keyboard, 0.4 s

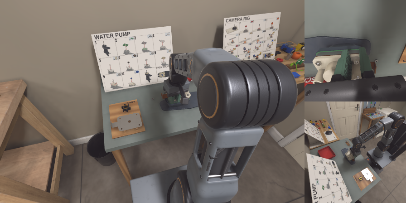R 100 492 453, 0 100 0, -93 0 -36, 19. Base. Head -14 49. Camera 590, 0 75 66, 100 0 0

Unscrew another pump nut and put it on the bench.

> a7 s1 e31 x4
